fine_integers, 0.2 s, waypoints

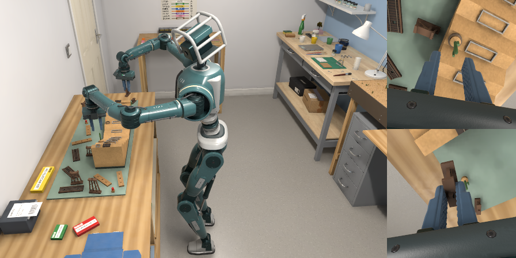R 498 -233 202, 0 -2 -100, 99 -16 0, 13. L 561 190 177, 1 -1 -100, -95 -32 -1, 30. Base. Camera -8 1533 1047, 4 -84 -54, -100 -5 0
49778,-23292,20205,23836,20239,-248,1318,56107,19018,17685,25512,-18299,273,2999,0,0,0

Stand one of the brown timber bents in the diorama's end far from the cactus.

50806,-19540,21605,27014,15807,-284,901,57570,19693,17885,28618,-12830,357,2999,17,37,3
